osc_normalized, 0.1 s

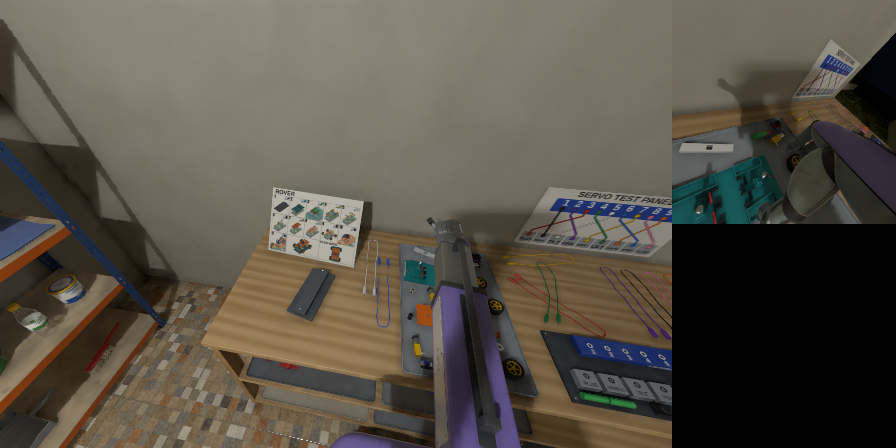R 753 -137 968, 13 8 -99, 50 -86 0, 46, tips 15 4 123, 16 94 121, 6 36 86, -8 31 77, -18 32 70. Base. Camera 44 185 1680, 75 13 -65, 17 -99 0

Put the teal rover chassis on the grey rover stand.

[0.013, 0.045, -0.080, 0.008, -0.008, -0.066, -0.22, 0.000, 0.000, 0.000, 0.000, 0.000, 0.000, 0.000, -0.001, 0.007, 0.000, 0.000, 0.000, 0.000, 0.000, 0.000, 0.000, 0.000, 0.000]
